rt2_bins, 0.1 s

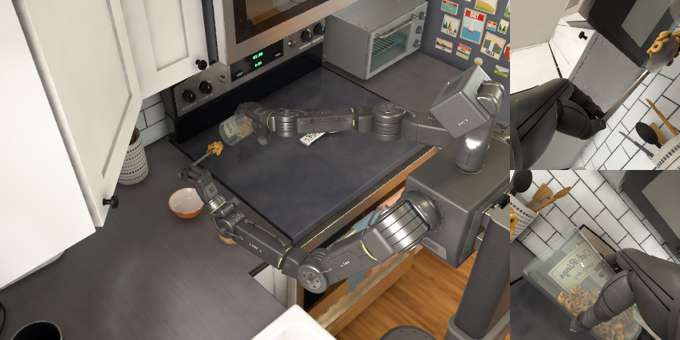R 754 112 191, 58 -1 -82, 81 7 58, 76, tips 13 -6 104, 17 84 105, 3 82 107, -11 83 103, -23 89 85. L 699 384 191, 98 21 1, -2 14 -99, 0, tips 13 -33 104, 18 -43 106, 4 -43 105, -10 -41 102, -23 -40 92. Camera -360 982 1293, 57 -46 -68, -66 -75 -4

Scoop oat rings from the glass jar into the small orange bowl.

0 128 128 128 128 128 128 63 128 128 128 128 128 128 128 128 128 128 128 128 128 128 128 127 136 126 128 128 129 255 128 128 128 128 128 128 128 128 128 128 128 128 128 128 128
